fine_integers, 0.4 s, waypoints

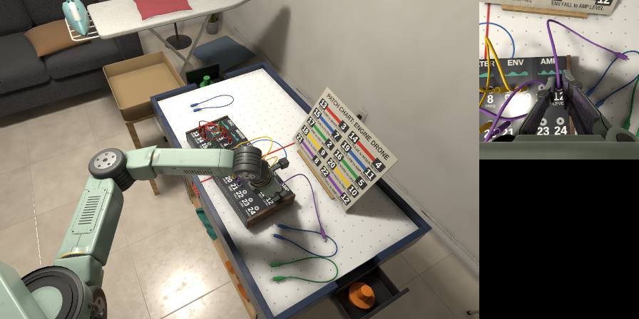R 819 -64 848, 43 -15 -89, -34 -94 0, 11. Base. Camera 348 -314 1660, 47 41 -78, 66 -75 0
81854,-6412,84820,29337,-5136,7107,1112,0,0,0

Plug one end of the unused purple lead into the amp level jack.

81573,-6394,84720,29762,-5210,5809,756,11,5,0
